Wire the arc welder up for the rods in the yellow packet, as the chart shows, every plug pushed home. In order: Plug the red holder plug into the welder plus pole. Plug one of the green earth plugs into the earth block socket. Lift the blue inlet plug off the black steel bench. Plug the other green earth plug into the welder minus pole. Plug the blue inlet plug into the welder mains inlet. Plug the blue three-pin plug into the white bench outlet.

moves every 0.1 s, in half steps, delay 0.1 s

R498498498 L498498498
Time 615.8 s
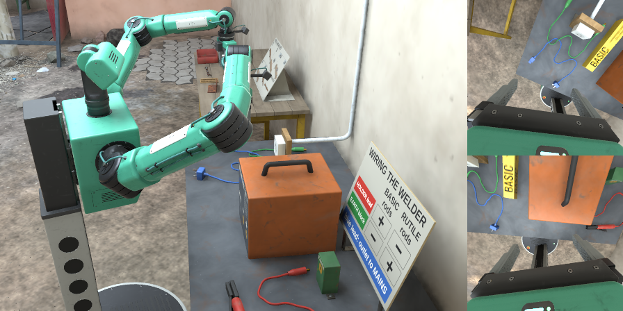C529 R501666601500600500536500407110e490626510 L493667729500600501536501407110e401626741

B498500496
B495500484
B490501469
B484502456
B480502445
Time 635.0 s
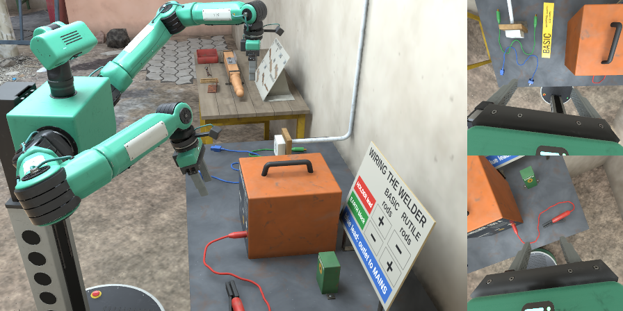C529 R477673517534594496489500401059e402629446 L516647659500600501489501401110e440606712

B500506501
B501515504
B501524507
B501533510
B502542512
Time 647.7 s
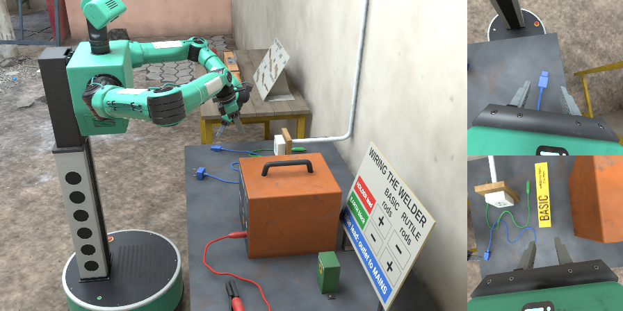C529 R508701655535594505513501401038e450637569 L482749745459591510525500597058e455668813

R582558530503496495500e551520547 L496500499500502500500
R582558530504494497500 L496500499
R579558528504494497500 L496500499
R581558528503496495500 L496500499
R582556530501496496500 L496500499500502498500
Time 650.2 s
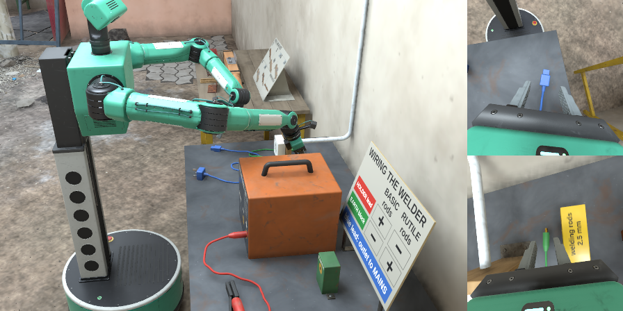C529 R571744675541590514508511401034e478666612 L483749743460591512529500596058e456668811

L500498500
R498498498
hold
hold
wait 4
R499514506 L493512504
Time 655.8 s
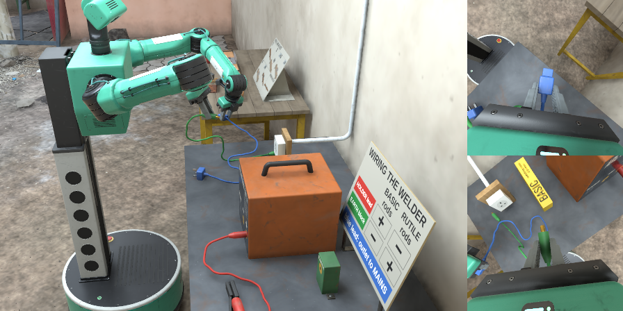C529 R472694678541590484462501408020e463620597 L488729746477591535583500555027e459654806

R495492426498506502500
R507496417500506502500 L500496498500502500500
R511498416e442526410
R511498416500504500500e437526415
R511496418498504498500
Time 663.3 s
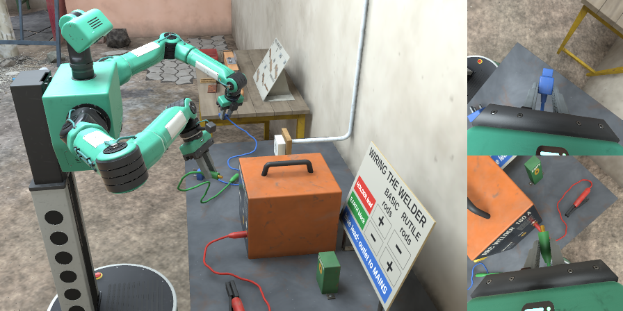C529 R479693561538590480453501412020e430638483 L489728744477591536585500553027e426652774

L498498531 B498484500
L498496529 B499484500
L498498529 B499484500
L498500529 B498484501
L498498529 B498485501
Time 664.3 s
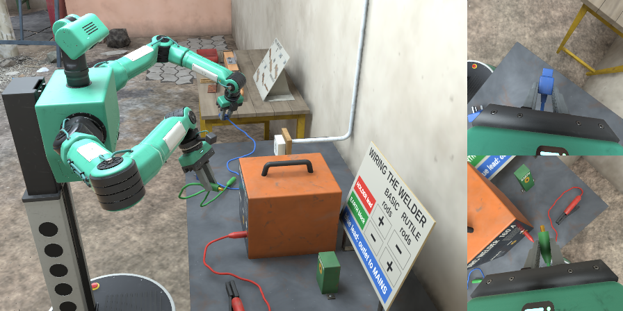C529 R479693544538590480453500412020e431638466 L489729744478591536585500553027e419652762

L498496523 B499487500
L498498523 B499488500
L499498525 B499488501
L496498523 B499488501
L498498521 B499488500
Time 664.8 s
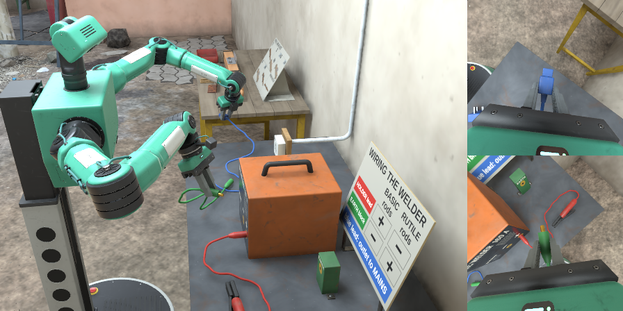C529 R480693537538590480454500411020e431638459 L489729744478591536585500553027e416653757

L498496519 B499489500
L498498519 B499490500
L500498518 B499490500
L500498518 B499490500
L497498517 B499491500
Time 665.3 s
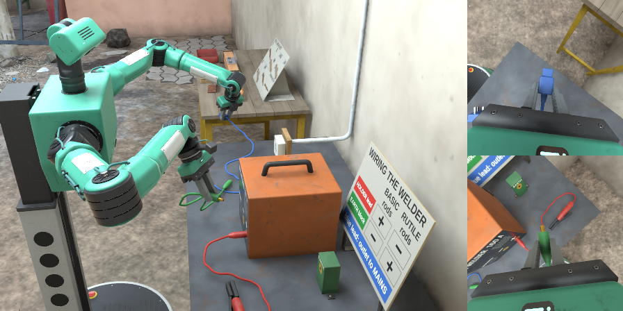C529 R480693532538590480453500411020e431638453 L489729744478591536585500553027e415653752

L496496513 B499492500
L497498515 B499492500
L499498515 B499493500
L498498511 B500494500
L498498511 B500494500
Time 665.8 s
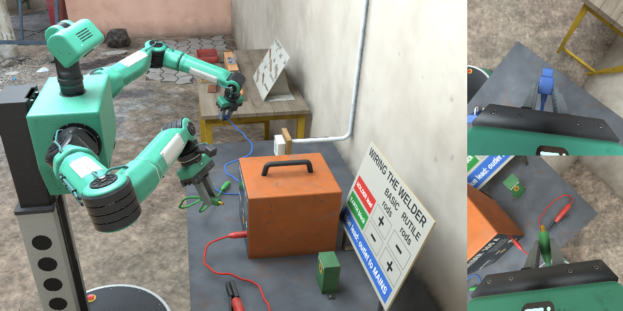C529 R480693527538590480453501411020e431638449 L489728743478591536585500553027e414653748

L500498510 B499494500
L500496508 B499495501
R496498499 L497496507 B500496501
L497498507 B500497500
L497498507 B500497500
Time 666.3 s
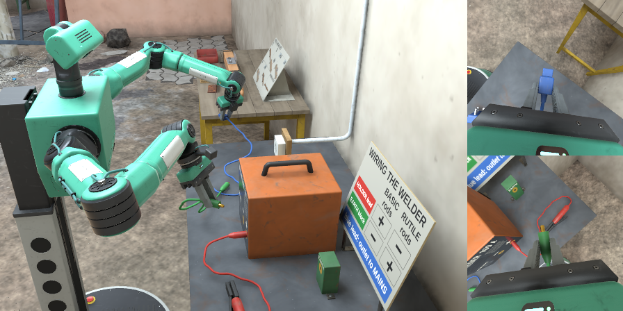C529 R480693525538590480454501411020e432638447 L489728744478591536585500553027e413653746

B500497500
L498496500
L498498500 B499499500
hold
hold
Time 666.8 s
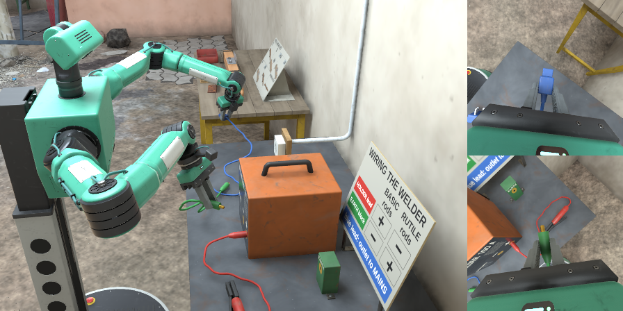C529 R480693524538590480454500411020e432638446 L489729743478591536585500553027e413653745

hold
hold
R503500483500498500500
R507502464500494500500
R511506439500492500500
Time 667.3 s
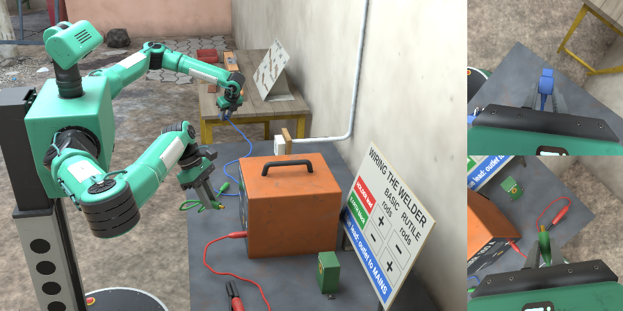C529 R481693522539590481455500411020e428640443 L489729744478591536585500553027e413653745

R517510421500490500500
R525514418500486500500
R533516420500484500500
R543520428500482500500
R553524437498478500500
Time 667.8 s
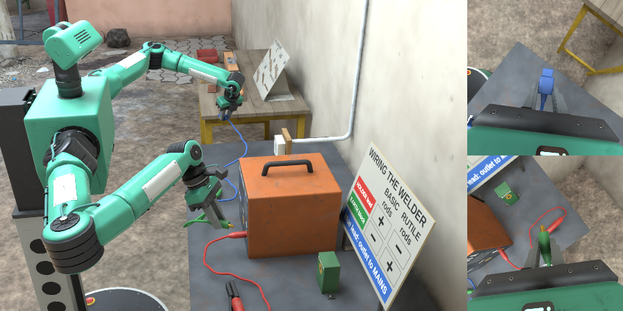C529 R488697501540591486466501406020e409654434 L488728743478591536585500553027e413653745

R558530450498478498500
R561538466500480498500
R563552490500482500500
R565560510500484500500e556474518
R567564522500486498500
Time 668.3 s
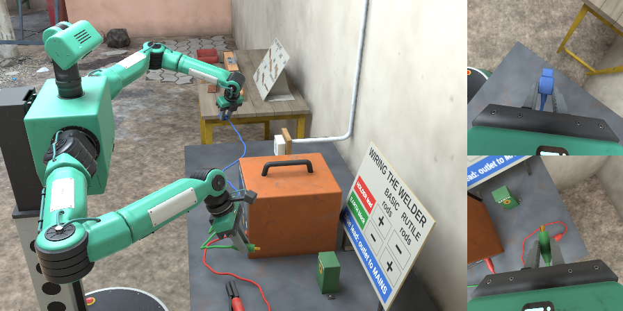C529 R506709492542591493484500401020e414654436 L488728743478591536585500553027e413654745

R568564524500486498500
R564568524500484500500
R566568524502484500500
R566566526502486500500
R566566526500486498500
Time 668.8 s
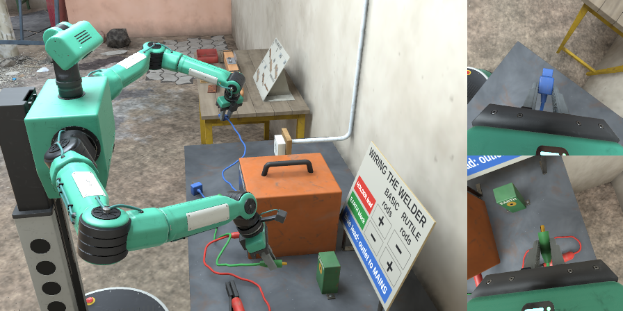C529 R525728498542591499498500400020e433651444 L488729743478591536585500553027e413654745

R566566526500486498500
R562562525500486500500
R547548521502488500500e557508542
R531532514502492498500e541510531
R516512507e521510516
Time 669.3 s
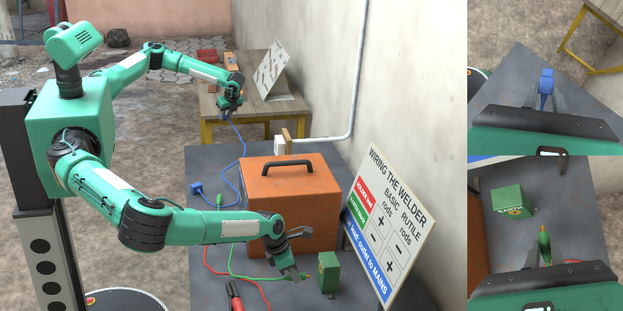C529 R541745503542590504510500400021e448654454 L489729743478591536585500553027e412654745

Re512502510
hold
R498496502
hold
hold
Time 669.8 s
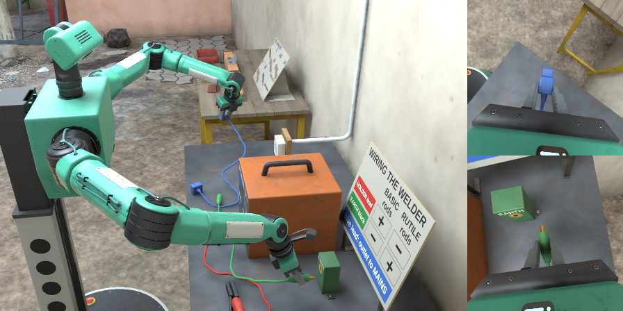C529 R543746504543590505510500401021e449654455 L488729744478591536585500553027e412654745

R498500498
hold
R498498498
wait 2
R496500511
R494504524
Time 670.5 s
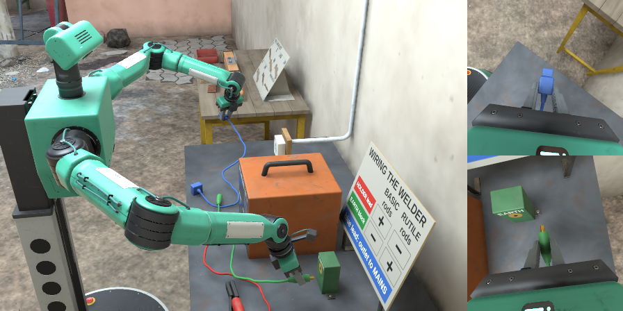C529 R543746504543590505510500401021e449655455 L488729743478591536585500553027e412654745

R492508542
R490510555498498500500
R496512552
R500516541
R505518526
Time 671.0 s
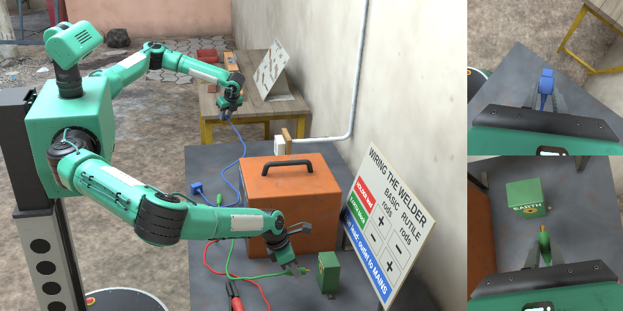C529 R541749516543590504511499401021e456656461 L488729744478591536585500553027e412654745

R509518515
R508516509
R505510505
R502502502
hold
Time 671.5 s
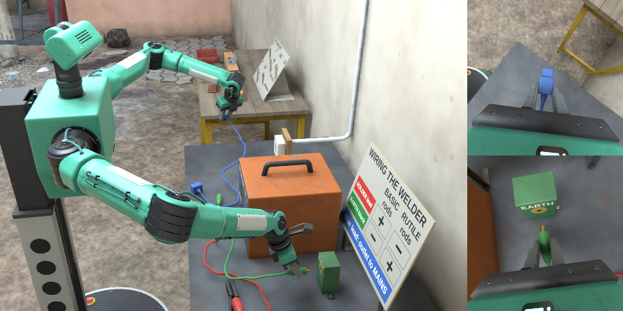C529 R544754520543590504511499401021e459658464 L488729743478591536585500553027e412654745

hold
hold
R510490500502500500500
R521484502
R523488502
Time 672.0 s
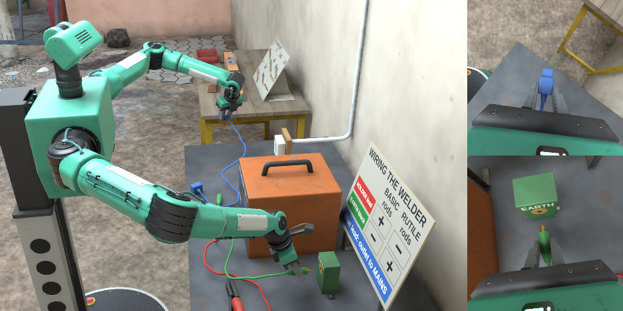C529 R546753520543590505511500401021e459658465 L488729744478591536585500553027e412654745

R518496500500500498500
R513500502
R508502500
R508502498
R508502500
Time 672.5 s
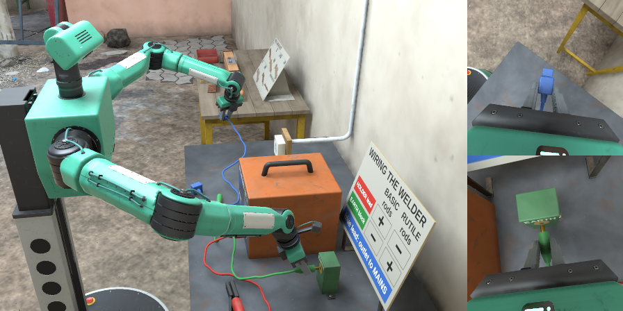C529 R550753520543590505511500401021e461659468 L488729744478591536585500553027e412654745

R508500500
R506496501
R506496499
R508496498
R506496499
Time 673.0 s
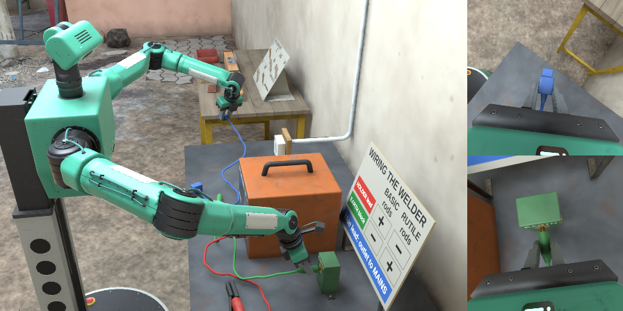C529 R552753521543590505511500401021e462659469 L488729744478591536585500553027e412654745

hold
hold
hold
R506498499
R512498500e511500514
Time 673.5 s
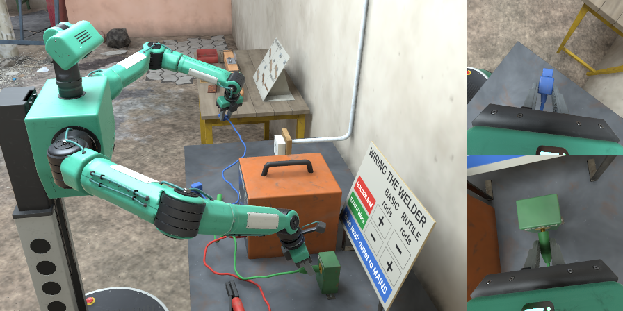C529 R553753521543590505511500401021e463659469 L488729744478591536585500553027e412654745

R516498501499500496500e514498518
R522498500501502494500
R527498501
R524498499
R524498499500498498500
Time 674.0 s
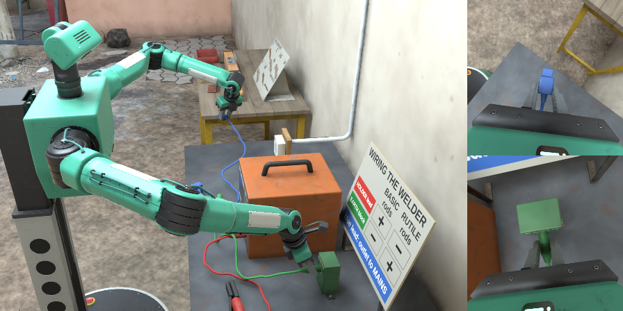C529 R554753521543590505510501400021e464659472 L488728743478591536585500553027e413654745

R524498499498498502500
R524498499
hold
hold
R508498498503500493500
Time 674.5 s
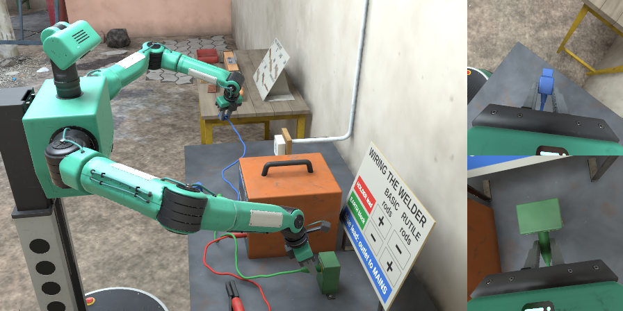C529 R554753521540592504510500401021e465659473 L488728744478591536585500553027e413654745

R493500497502500491500
R491500498
R492498500
R492498502500498498500
hold
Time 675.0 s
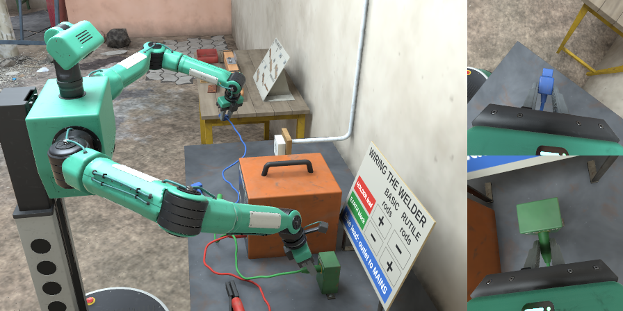C529 R554753521543590505510500401021e464659470 L489729744478591536585500553027e412653745

hold
R496498499
R498498498500500502522
R498498498
R498498498500500500500
